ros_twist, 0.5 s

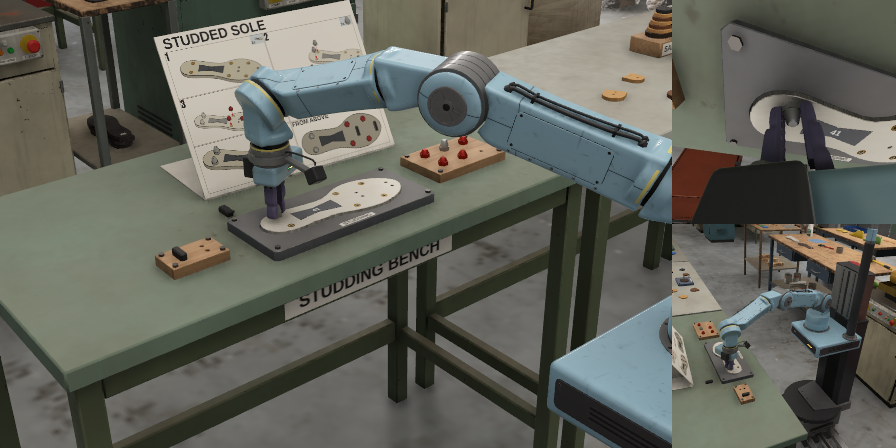R 710 285 918, 0 0 -100, 48 -88 0, 16. Base. Camera -480 1065 1608, 71 -54 -45, -62 -79 -3

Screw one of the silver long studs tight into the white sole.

twist: {linear: {x: 0.016, y: -0.001, z: -0.001}, angular: {x: 0.00, y: 0.00, z: -2.00}}
gripper: {position: 0.000}
cmd_vel: {linear: {x: 0.000, y: 0.000}, angular: {z: 0.000}}
